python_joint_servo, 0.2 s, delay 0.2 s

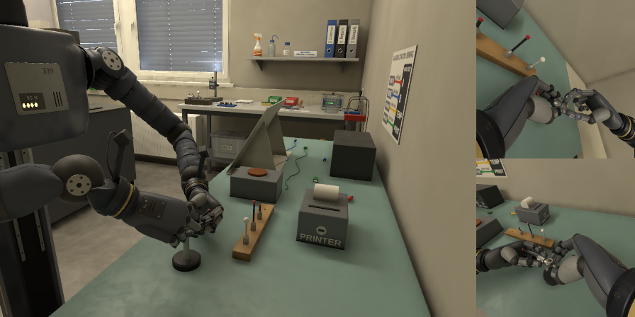R joints 49 40 -65 104 56 -43 59, 533 -18 939, -14 61 -78, 97 22 0, 15, tips 21 33 123, 24 63 125, 6 62 124, -10 41 59, -21 40 54. L joints 27 41 -59 99 43 -1 105, 528 23 928, 9 -100 0, -95 -9 29, 5, tips 14 -37 124, 25 -58 126, 6 -55 125, -11 -43 56, -22 -41 51. Torso joints 734. Camera 853 -439 1244, -41 86 -29, 90 44 2
right.servo_j([0.860, 0.691, -1.128, 1.821, 0.971, -0.747, 1.029])
right.gripper.move(0.015)
right.move_thumb(0.021, 0.033, 0.123)
right.move_index(0.024, 0.063, 0.125)
right.move_middle(0.006, 0.062, 0.124)
right.move_ring(-0.010, 0.041, 0.059)
right.move_little(-0.021, 0.040, 0.054)
left.servo_j([0.471, 0.713, -1.031, 1.733, 0.747, -0.023, 1.837])
left.gripper.move(0.005)
left.move_thumb(0.014, -0.037, 0.124)
left.move_index(0.025, -0.058, 0.126)
left.move_middle(0.006, -0.055, 0.125)
left.move_ring(-0.011, -0.043, 0.056)
left.move_little(-0.022, -0.041, 0.051)
torso.move(0.734)

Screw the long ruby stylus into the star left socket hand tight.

right.servo_j([0.852, 0.692, -1.130, 1.823, 0.955, -0.748, 1.035])
right.gripper.move(0.038)
right.move_thumb(0.015, 0.020, 0.124)
right.move_index(0.024, 0.072, 0.125)
right.move_middle(0.006, 0.073, 0.125)
right.move_ring(-0.010, 0.040, 0.065)
right.move_little(-0.021, 0.039, 0.058)
left.servo_j([0.593, 0.775, -1.129, 1.778, 0.953, -0.175, 1.983])
left.gripper.move(0.026)
left.move_thumb(0.014, -0.027, 0.124)
left.move_index(0.024, -0.070, 0.125)
left.move_middle(0.005, -0.069, 0.125)
left.move_ring(-0.011, -0.041, 0.062)
left.move_little(-0.021, -0.039, 0.056)
